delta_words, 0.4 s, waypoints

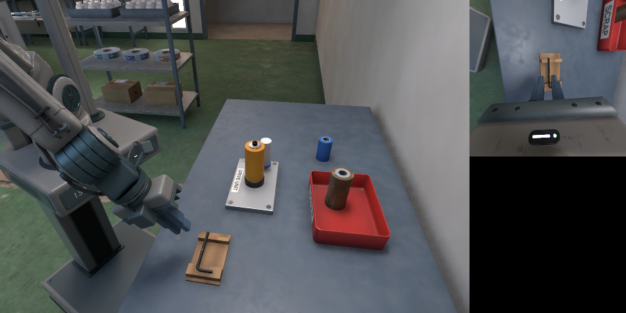R -121 433 364, 46 88 13, 89 -45 -9, 13. Camera 523, -2 59 81, 100 3 0

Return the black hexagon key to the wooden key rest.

R left 22 up 47 away 21 tipnear 17 cw 4 tipleft 6 open 51
